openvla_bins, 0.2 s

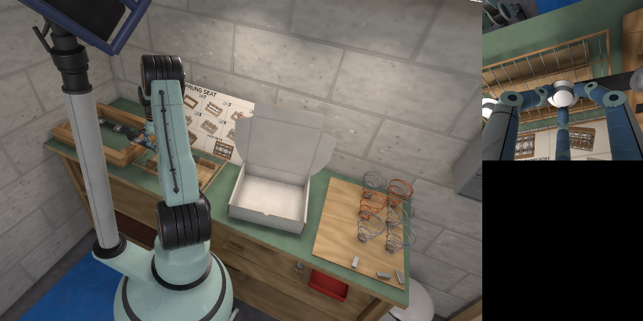R -355 -58 1223, -7 74 67, -34 -65 68, 34, tips 0 -22 147, 23 13 147, -23 14 147. Base. Camera 1715, 7 -74 -67

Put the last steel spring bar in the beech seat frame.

112 121 135 128 123 122 35 128 128 128 128 128 128 128 128 128 128 128 128
